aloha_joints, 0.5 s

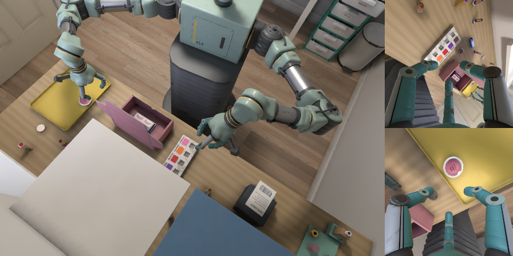R joints 81 66 -70 106 135 -127 -110, 446 -388 102, 0 1 -100, -97 -26 0, 67, tips 0 -42 146, 36 21 146, -36 21 146. L joints 97 46 -72 113 122 -97 -100, 512 141 232, 34 -36 -87, 87 -22 43, 50, tips 0 33 147, 28 -17 147, -28 -16 147. Torso joints 254. Base. Camera 807 165 1035, -37 -9 -92, -40 91 7
[1.697, 0.812, -1.263, 1.972, 2.136, -1.695, -1.742, 0.35, 0.000, 0.033, 0.147, 0.028, -0.017, 0.147, -0.028, -0.016, 0.147, 1.419, 1.153, -1.229, 1.858, 2.360, -2.222, -1.917, 0.47, 0.000, -0.042, 0.146, 0.036, 0.021, 0.146, -0.036, 0.021, 0.146, 0.254, 0.000, 0.000, 0.000]

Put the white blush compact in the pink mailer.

[1.694, 0.814, -1.262, 1.975, 2.134, -1.693, -1.741, 0.35, 0.000, 0.033, 0.147, 0.028, -0.017, 0.147, -0.028, -0.016, 0.147, 1.322, 1.130, -1.115, 1.666, 2.303, -2.273, -2.166, 0.47, 0.000, -0.042, 0.147, 0.036, 0.021, 0.146, -0.036, 0.021, 0.146, 0.255, 0.000, 0.000, 0.000]
